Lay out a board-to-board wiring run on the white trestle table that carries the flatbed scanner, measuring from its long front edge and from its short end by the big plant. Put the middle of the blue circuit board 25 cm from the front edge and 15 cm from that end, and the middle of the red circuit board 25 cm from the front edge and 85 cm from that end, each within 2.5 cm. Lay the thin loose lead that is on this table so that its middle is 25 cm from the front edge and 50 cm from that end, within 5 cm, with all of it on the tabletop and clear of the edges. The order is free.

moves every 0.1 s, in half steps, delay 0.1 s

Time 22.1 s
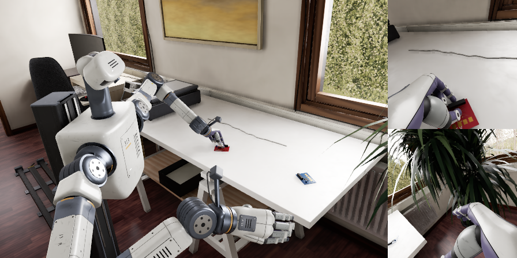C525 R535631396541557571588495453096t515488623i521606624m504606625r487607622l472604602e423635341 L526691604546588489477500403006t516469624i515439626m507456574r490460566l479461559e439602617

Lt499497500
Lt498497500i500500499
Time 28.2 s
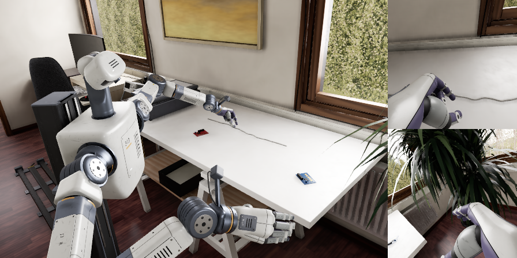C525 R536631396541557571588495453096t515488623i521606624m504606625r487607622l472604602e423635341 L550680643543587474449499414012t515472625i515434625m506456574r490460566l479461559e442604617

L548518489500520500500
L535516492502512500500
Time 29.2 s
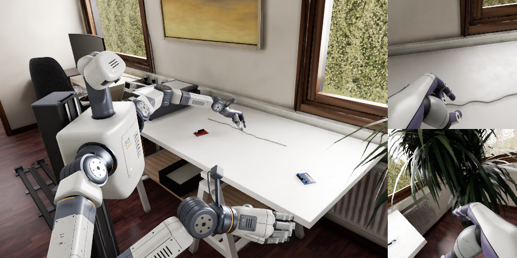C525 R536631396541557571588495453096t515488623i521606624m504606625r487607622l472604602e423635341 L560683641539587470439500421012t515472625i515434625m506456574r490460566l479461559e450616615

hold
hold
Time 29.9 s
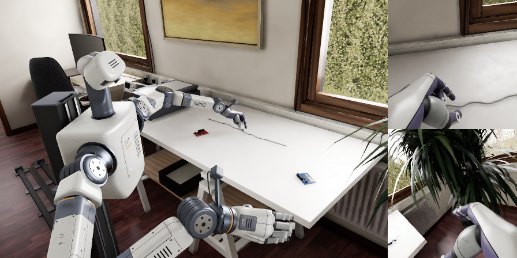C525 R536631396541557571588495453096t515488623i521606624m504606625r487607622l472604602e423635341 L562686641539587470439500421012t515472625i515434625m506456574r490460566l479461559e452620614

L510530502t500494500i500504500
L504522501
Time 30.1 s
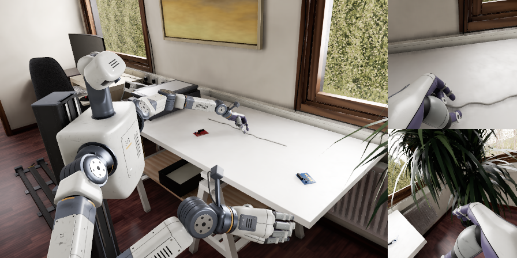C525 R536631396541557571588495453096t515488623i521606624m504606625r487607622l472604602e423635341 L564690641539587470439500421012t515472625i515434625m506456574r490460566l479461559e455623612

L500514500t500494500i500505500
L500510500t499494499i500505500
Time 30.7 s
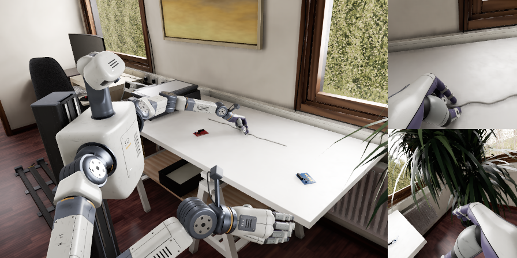C525 R536631396541557571588495453096t515488623i521606624m504606625r487607622l472604602e423635341 L565692641540587470439500421002t516466624i516442626m506456574r490460566l479461559e456625612

Lt500488496i502510496l501500497
Lt499490497m500500497r500500497
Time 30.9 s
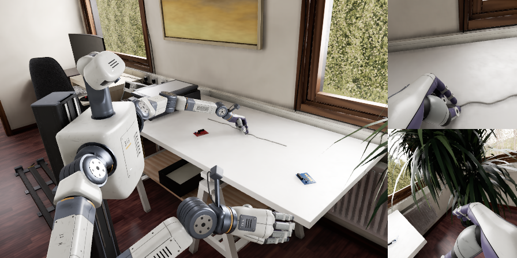C525 R536631396541557571588495453096t515488623i521606624m504606625r487607622l472604602e423635341 L565692641540587470439500421000t517462624i516445624m506456573r490460565l479461559e456625612

Lm500500497r500500497l501499497
Lm500500497r500500497
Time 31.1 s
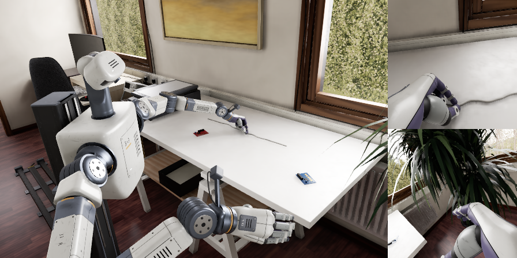C525 R536631396541557571588495453096t515488623i521606624m504606625r487607622l472604602e423635341 L565692641540587470439500421000t517461623i517447624m506456571r490460563l479461557e456625612

L499506496m500500497r500500497l500500498
L496502489m500500497r500500497l500500498
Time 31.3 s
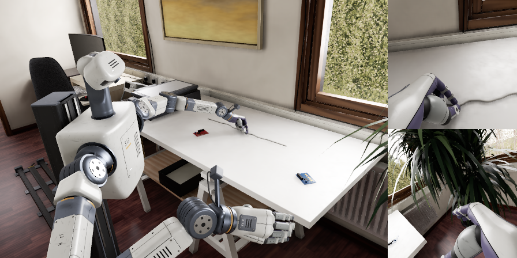C525 R536631396541557571588495453096t515488623i521606624m504606625r487607622l472604602e423635341 L565692641540587470439500421000t517460624i517447624m506456569r490460561l479460555e456625612

L495500470m500500497l500500498
L492500447m500500497r500499498l500499498
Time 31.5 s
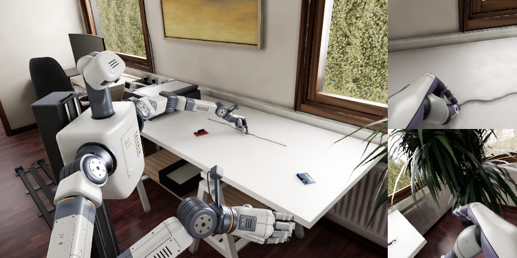C525 R536631396541557571588495453096t515488623i521606624m504606625r487607622l472604602e423635341 L564692641540587470439500421000t517459623i517446624m506456568r490460559l479460554e455625612

L489500425m500500497
L486500409t499494498i501506498m500500497l500499499
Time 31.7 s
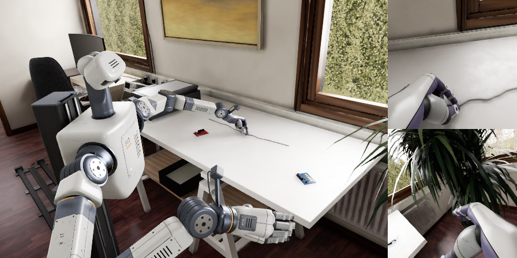C525 R536631397541557571588495453096t515488623i521606624m504606625r487607622l472604602e423635341 L564692636539587470439500421000t517459623i517446624m506456566r490460558l479460553e454623613

L485500398t499498499i500502500r499499499l500499499
L483500395t499499499i500501500m500500501r499498500l500499500
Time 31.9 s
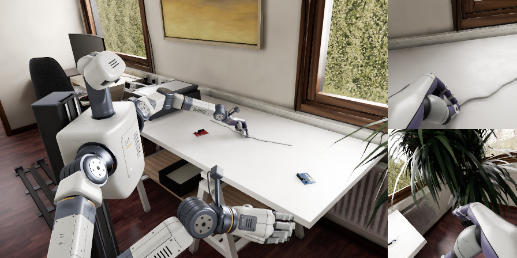C525 R536631396541557571588495453096t515488623i521606624m504606625r487607622l472604602e423635341 L562692628539587470439500421000t517459623i517446624m506455564r490459557l479459552e451620614

L483500395t499497499i500503499l500500501
L484500394t499498500i500502500m500500502r500500502
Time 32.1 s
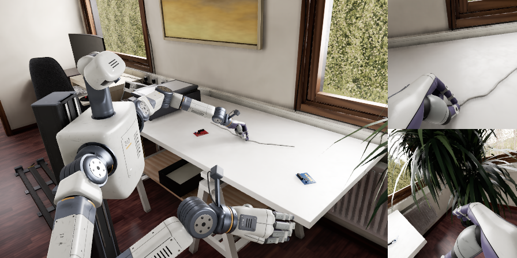C525 R536631396541557571588495453096t515488623i521606624m504606625r487607622l472604602e423635341 L561692617539587470439501421000t517459623i517446625m506456563r490458557l478459552e450619615

L484500394m500500502l501501501
L484502394i500502499
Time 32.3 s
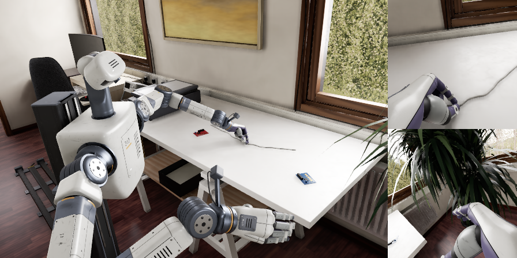C525 R536631396541557571588495453096t515488623i521606624m504606625r487607622l472604602e423635341 L559692607540587470439501421000t516459623i517445625m506456565r490458558l478459552e449618615

L485502398r500500501l501500501
L486502400i500502499m500500501l500500501e512520494
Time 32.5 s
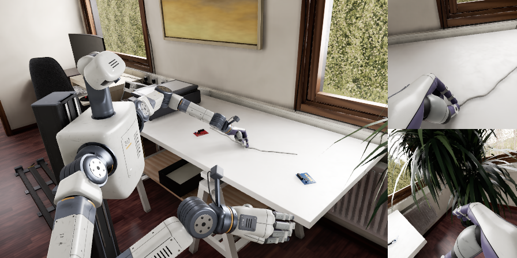C525 R536631396541557571588495453096t515488623i521606624m504606625r487607622l472604602e423635341 L557692597540587470439501421000t516459624i516446625m506456566r490458559l479460553e450619615

L488502411m500501501r500500501e516524491
L489502425l500500501e514520493
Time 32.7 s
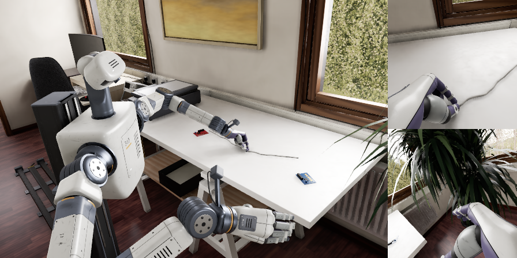C525 R536631396541557571588495453096t515488623i521606624m504606625r487607622l472604602e423635341 L556692587540587470439501420000t516458623i516445625m506456567r490458559l479459554e451621614

L490502444t499500500i500502500m500500501r500500501
L495502462t499505500i500498500m500500502r500501503l500500502
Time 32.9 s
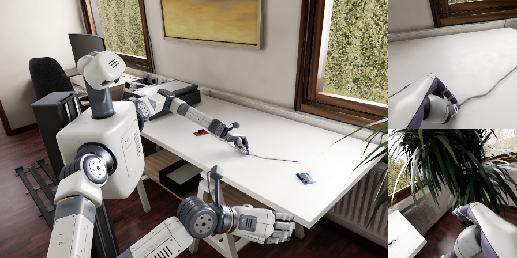C525 R536631396541557571588495453096t515488623i521606624m504606625r487607622l472604602e423635341 L555692579540587470439501420000t516458623i516445625m506456567r490458560l478459554e452623613

L497502477t499510501i499493501m500500505r500501505
Lt499510501i499492501m500500505r500501505l501502503
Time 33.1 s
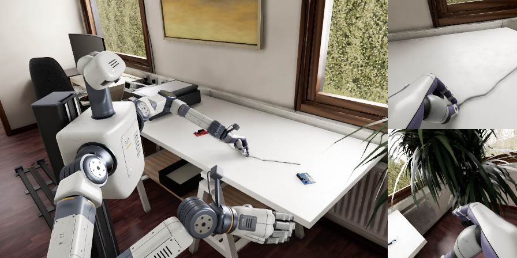C525 R536631396541557571588495453096t515488623i521606624m504606625r487607622l472604602e423635341 L554691575540587470439501421000t516459624i516445625m506456568r490459561l478459555e453625613

Lt499509501i499492501m500501504r500501503l501502503
Lt499507500i499494500m500500502l501501503
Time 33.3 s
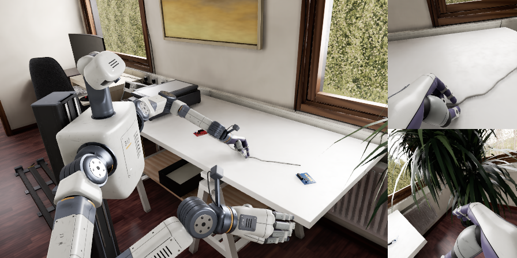C525 R536631396541557571588495453096t515488623i521606624m504606625r487607622l472604602e423635341 L554691574540587470439500421002t515466624i516441625m506456572r490460565l478460556e453625612

hold
Lt499505501
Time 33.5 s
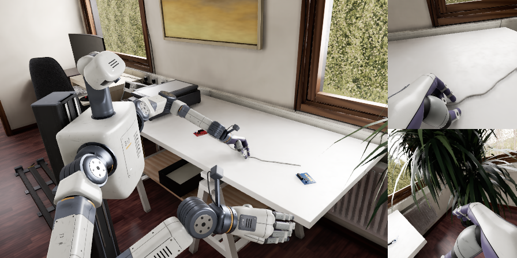C525 R536631396541557571588495453096t515488623i521606624m504606625r487607622l472604602e423635341 L554691573540587470439500421007t515469624i515437625m506457574r490460566l479461559e453625612

L500500500
L500492500t500498500i500502500
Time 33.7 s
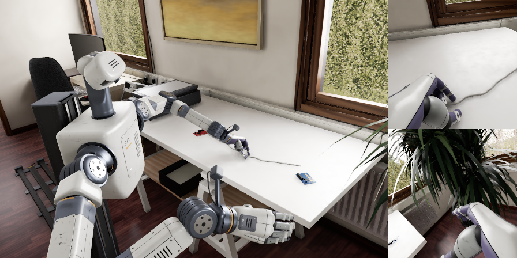C525 R536631396541557571588495453096t515488623i521606624m504606625r487607622l472604602e423635341 L554691573540587470439500421009t515470624i515436625m506456574r490460566l479461559e453625612

L500478500t500496499i501504499m500500499r500499499l500500499
L498452501t500506501i500494501
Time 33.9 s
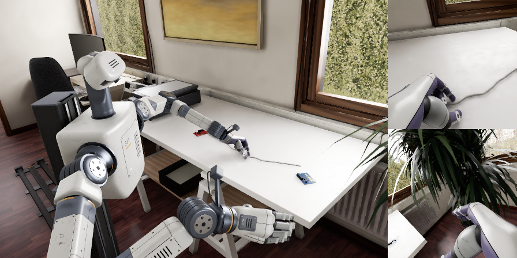C525 R536631396541557571588495453096t515488623i521606624m504606625r487607622l472604602e423635341 L554691573540587470439500421010t515471625i515436625m506456574r490460566l479461559e453625612

L492430498t500528502i499472502m500501500r500499500l500500501
L479414493t500539500i499460499m500500501r500500501l500500501
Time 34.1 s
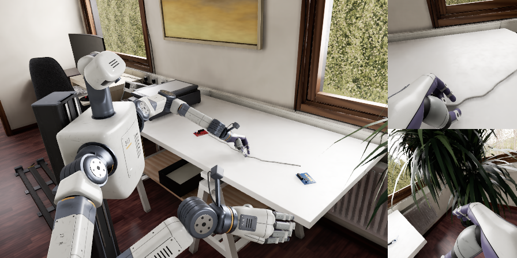C525 R536631396541557571588495453096t515488623i521606624m504606625r487607622l472604602e423635341 L554687573540587470439500421009t515470624i516437625m506456573r490460565l479461559e453623613

L466412488t500533497
L452422485i501484497
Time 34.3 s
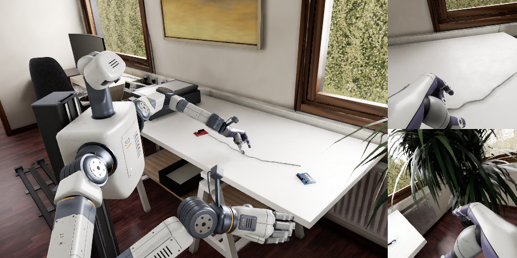C525 R536631396541557571588495453096t515488623i521606624m504606625r487607622l472604602e423635341 L552679573540587470439500420045t515494627i514411627m506457574r490459566l479461560e451619614

L447436481
L446454483
